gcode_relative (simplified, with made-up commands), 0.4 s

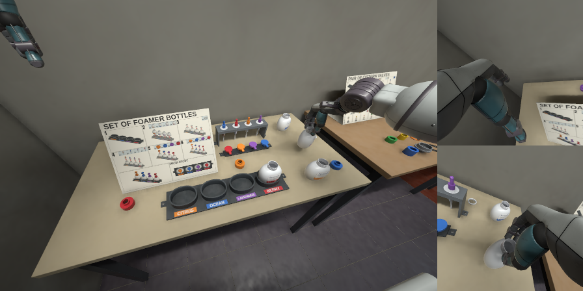R 656 -601 150, 0 0 -100, 94 -34 0, 32, tips 21 30 153, 34 82 155, 9 82 154. L 700 300 502, -2 0 -100, -85 -52 1, 119, tips 21 14 152, 30 -130 154, 6 -130 154. Base. Head -14 44. Camera 215 -21 580, 70 -18 -69, -25 -97 0

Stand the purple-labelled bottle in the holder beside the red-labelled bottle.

T1 G91 G1 X-25.4 Y79.6 Z44.2 A0.1 B0.0 C-6.9 S17.0
T1 M100 (index) -0.1 -1.0 -0.6
T1 M100 (middle) -0.4 -1.2 -0.2
